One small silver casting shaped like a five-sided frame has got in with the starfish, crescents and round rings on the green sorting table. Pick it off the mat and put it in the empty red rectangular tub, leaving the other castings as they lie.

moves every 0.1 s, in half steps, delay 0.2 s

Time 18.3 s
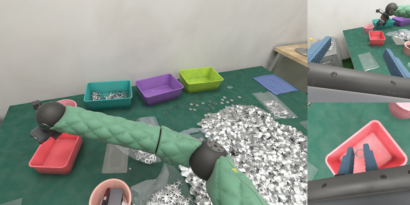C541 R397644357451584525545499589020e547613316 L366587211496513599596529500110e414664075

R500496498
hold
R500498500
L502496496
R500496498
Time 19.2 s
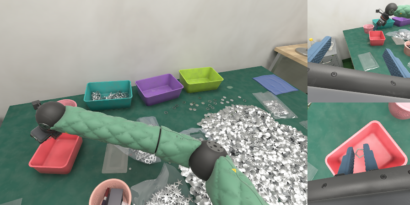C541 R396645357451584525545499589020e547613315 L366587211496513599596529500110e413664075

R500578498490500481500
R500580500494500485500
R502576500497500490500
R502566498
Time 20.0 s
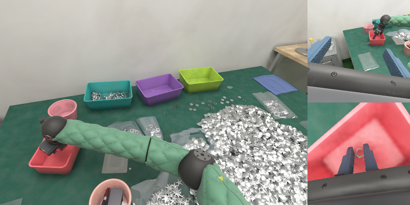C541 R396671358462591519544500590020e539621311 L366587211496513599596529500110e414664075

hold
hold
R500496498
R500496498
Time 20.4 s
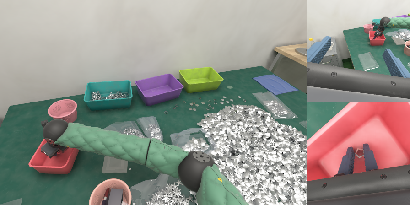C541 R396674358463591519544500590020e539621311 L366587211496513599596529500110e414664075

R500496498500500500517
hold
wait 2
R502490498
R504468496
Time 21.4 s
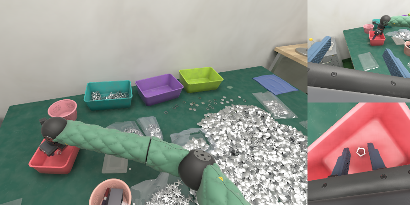C541 R396668357462591519544500590037e540620312 L366587211496513599596529500110e414664075

R526388483511500521540
R536388482513500527540
R542394477513500527533
R542414477511500523500
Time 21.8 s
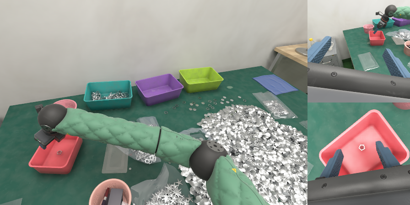C541 R400647356454586523545500589077e549612316 L366587211496513599596529500110e414664075

R536434480508500517500
R519464488503498510500
R507482495
L500498496
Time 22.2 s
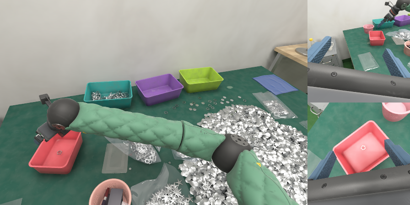C541 R409628351441575530545500589110e566608319 L366587211496513599596529500110e414664075

hold
L502496496
hold
hold
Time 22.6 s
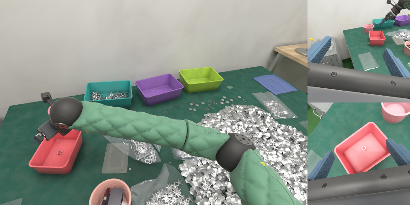C541 R409627351440574530544500590110e566608319 L366587211496513599596529500110e414664075

hold
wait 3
R500496496
hold
hold
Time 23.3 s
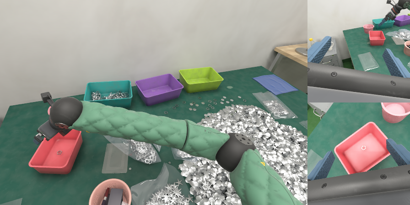C541 R409627351440574530544500590110e566608319 L366587211496513599596529500110e414664075

hold
hold
hold
hold
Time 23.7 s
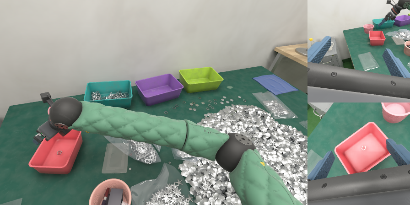C541 R409627351440574530544500590110e566608319 L366587211496513599596529500110e414664075

hold
hold
hold
hold
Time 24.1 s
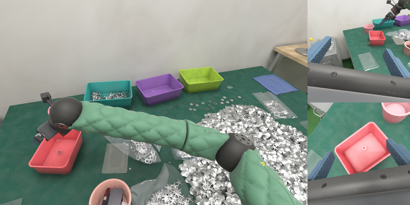C541 R409627351440574530544500590110e566608319 L366587211496513599596529500110e414664075

done
